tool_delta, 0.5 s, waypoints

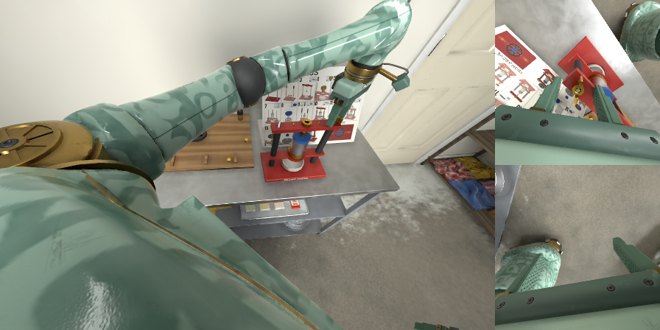R 526 636 -142, 0 100 0, 77 0 -64, 110. L 265 320 400, 1 100 -1, -76 0 -65, 52. Base. Head 40 55. Camera 1358, 0 82 58, 100 0 0

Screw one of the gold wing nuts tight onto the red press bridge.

R500500500 L501508490500500500500 B500500500
